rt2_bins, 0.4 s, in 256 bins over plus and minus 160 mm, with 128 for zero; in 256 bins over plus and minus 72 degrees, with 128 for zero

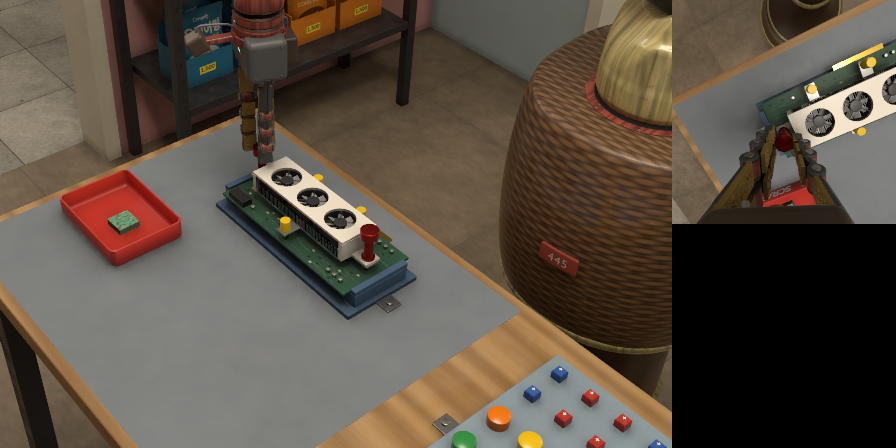R 407 -370 104, 0 0 -100, 47 89 0, 23. Camera 1139 458 885, -56 -52 -64, -70 71 3

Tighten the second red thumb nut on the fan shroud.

0 128 128 128 128 128 128 191
